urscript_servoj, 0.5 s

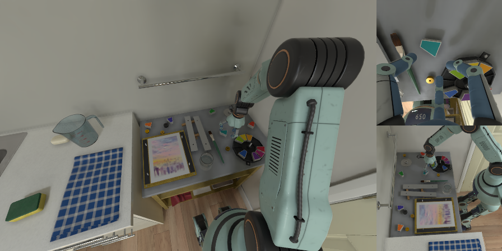R joints 21 29 107 4 36 103, 431 -171 68, 0 -1 -100, -60 -80 1, 55, tips 0 -58 147, 21 12 147, -21 12 147. Torso joints 275. Base. Camera 47 192 700, 61 -16 -78, -25 -97 0
servoj([0.3611, 0.5144, 1.8719, 0.0726, 0.6294, 1.8007])
rq_move(156)
set_thumb([0.000, -0.058, 0.147])
set_index([0.021, 0.012, 0.147])
set_middle([-0.021, 0.012, 0.147])
set_torso([0.275])
set_base([0.000, 0.000, 0.0000])

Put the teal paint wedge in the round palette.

servoj([0.3511, 0.5889, 1.7682, 0.0779, 0.6488, 1.6652])
set_thumb([0.000, -0.058, 0.146])
set_index([0.021, 0.013, 0.146])
set_middle([-0.021, 0.013, 0.147])
